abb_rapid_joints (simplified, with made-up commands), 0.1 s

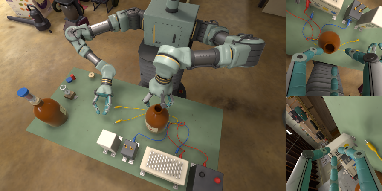R joints 89 54 -112 124 13 -65 1, 605 -198 121, 92 24 -32, -36 83 -43, 23, tips 0 -20 147, 17 10 146, -17 10 146. L joints 120 22 -100 86 147 -106 -124, 526 75 277, 10 -8 -99, 76 -64 13, 66, tips 0 41 146, 36 -21 147, -36 -21 146. Torso joints 247. Base. Camera 828 139 850, -47 -20 -86, -34 94 -3
T_ROB_R: MoveAbsJ [88.7,53.5,-112.3,123.8,13.2,-64.5,0.8], v10, fine, tool0;
T_ROB_R: g_MoveTo 23.5;
T_ROB_R: Set_thumb [0.0,-20.0,146.5];
T_ROB_R: Set_index [17.3,9.9,146.0];
T_ROB_R: Set_middle [-16.8,9.5,146.3];
T_ROB_L: MoveAbsJ [119.7,22.2,-99.5,86.3,147.2,-105.7,-123.7], v10, fine, tool0;
T_ROB_L: g_MoveTo 66.3;
T_ROB_L: Set_thumb [0.0,40.8,146.5];
T_ROB_L: Set_index [35.7,-20.7,146.5];
T_ROB_L: Set_middle [-35.9,-20.7,146.5];
Set_torso [246.9];
Set_base [0.0,0.0,0.0];

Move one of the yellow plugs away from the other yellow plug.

T_ROB_R: MoveAbsJ [94.4,44.3,-114.3,124.5,36.2,-81.3,-1.5], v400, fine, tool0;
T_ROB_R: g_MoveTo 24.0;
T_ROB_R: Set_thumb [0.0,-20.2,146.6];
T_ROB_R: Set_index [17.5,10.1,146.1];
T_ROB_R: Set_middle [-17.0,9.8,146.4];
T_ROB_L: MoveAbsJ [119.3,23.1,-99.8,85.4,148.6,-107.5,-125.0], v100, fine, tool0;
T_ROB_L: Set_thumb [0.0,41.4,146.7];
T_ROB_L: Set_index [35.8,-20.9,146.5];
T_ROB_L: Set_middle [-36.2,-21.2,146.7];
Set_base [-0.1,0.0,0.0];
